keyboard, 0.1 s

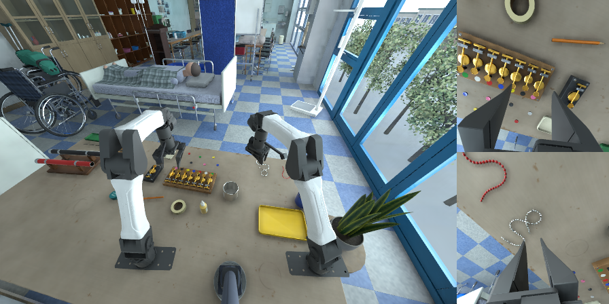R 179 572 547, -3 100 7, -59 4 -81, 28. L -274 544 485, 2 100 -6, -100 3 5, 75. Camera 651, 0 68 73, 100 0 0

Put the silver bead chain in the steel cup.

R> a1 f11 w4 q1
